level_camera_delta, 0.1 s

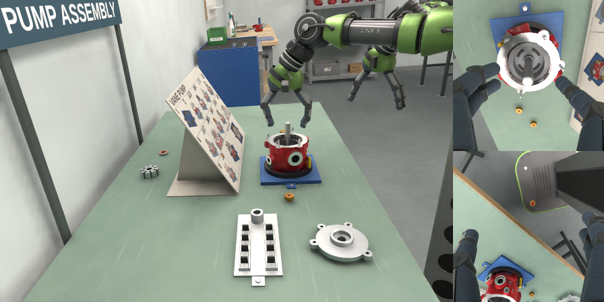R 417 317 978, 0 100 0, 71 0 -71, 126, tips 0 -75 146, 12 74 147, -12 74 147. L 136 316 860, 2 100 1, -97 2 26, 70, tips 0 44 146, 12 -43 147, -12 -43 147. Base. Camera 1319, -4 41 91, 100 9 0

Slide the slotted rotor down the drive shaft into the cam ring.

R500500500500500500500t500501500i500500500m500500500 L496464493499461500489t500491498i500507499m500507499 B500500500
